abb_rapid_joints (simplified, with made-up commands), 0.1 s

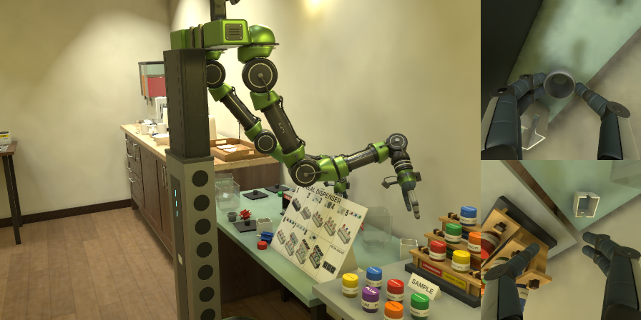R joints 23 18 91 -43 -101 -84, 537 -505 960, 21 -15 -97, 58 82 0, 66, tips 0 -42 146, 12 41 147, -12 41 147. L joints -23 30 44 -39 -53 -111, 643 47 787, 0 0 -100, 88 48 0, 41, tips 0 29 145, 12 -30 147, -12 -29 147. Torso joints 705. Base. Camera -622 -1592 1494, 40 89 -22, 91 -42 -4
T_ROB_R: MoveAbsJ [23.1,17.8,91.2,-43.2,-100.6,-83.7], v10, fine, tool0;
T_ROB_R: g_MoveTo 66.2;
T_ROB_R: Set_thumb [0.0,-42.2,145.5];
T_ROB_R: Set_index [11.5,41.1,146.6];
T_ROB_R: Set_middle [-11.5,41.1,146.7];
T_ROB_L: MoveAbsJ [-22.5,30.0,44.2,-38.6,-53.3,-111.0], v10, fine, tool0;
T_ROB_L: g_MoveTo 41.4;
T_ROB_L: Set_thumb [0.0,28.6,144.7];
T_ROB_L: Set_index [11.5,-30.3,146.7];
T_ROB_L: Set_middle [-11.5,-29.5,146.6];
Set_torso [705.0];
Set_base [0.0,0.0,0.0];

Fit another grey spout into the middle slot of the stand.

T_ROB_R: MoveAbsJ [23.1,17.8,91.3,-43.2,-100.6,-83.8], v10, fine, tool0;
T_ROB_R: g_MoveTo 66.7;
T_ROB_R: Set_thumb [0.0,-42.4,145.5];
T_ROB_R: Set_index [11.5,41.5,146.6];
T_ROB_R: Set_middle [-11.5,41.4,146.7];
T_ROB_L: MoveAbsJ [-21.6,25.8,59.9,-32.6,-63.8,-117.7], v800, fine, tool0;
T_ROB_L: g_MoveTo 26.5;
T_ROB_L: Set_thumb [0.0,8.5,138.1];
T_ROB_L: Set_index [11.5,-11.3,141.7];
T_ROB_L: Set_middle [-11.5,-11.5,141.6];
Set_base [0.0,0.1,0.0];
